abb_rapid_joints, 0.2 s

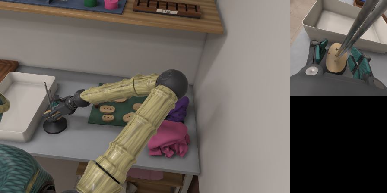R joints 116 30 51 119 -30 -9 -55, 616 125 103, 2 79 -61, 100 -3 0, 71. Torso joints 562. Base. Camera -204 -416 1058, 74 6 -67, 15 -99 8
MoveAbsJ [116.1,29.5,51.1,119.3,-30.4,-9.4,-55.3], vmax, fine, tool0;
g_MoveTo 70.6;
Set_torso [562.1];
Set_base [0.0,0.0,0.0];

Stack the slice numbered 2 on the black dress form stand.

MoveAbsJ [117.9,29.4,49.8,119.7,-30.3,-10.3,-54.7], vmax, fine, tool0;
